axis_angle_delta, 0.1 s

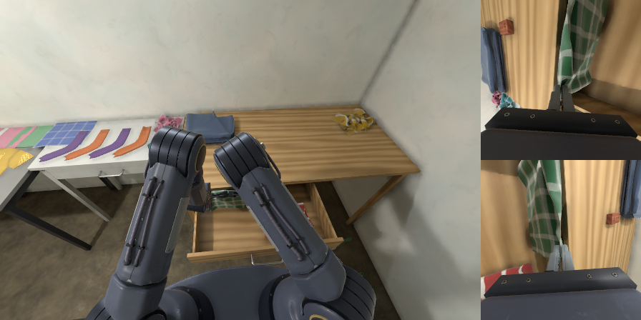R 516 -86 838, 60 9 -79, 80 0 60, 4. L 517 93 839, 61 -7 -79, -79 0 -61, 3. Base. Head -6 49. Camera 52 -7 1598, 65 -6 -75, -10 -100 0

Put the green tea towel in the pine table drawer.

right position: -2.0 0.0 -0.2; rotation: 0.03 1.00 0.02 0.8; gripper: 0.0
left position: -2.0 0.0 -0.3; rotation: 0.07 1.00 0.02 1.1; gripper: 0.0
base: 0.0 0.0 0.0
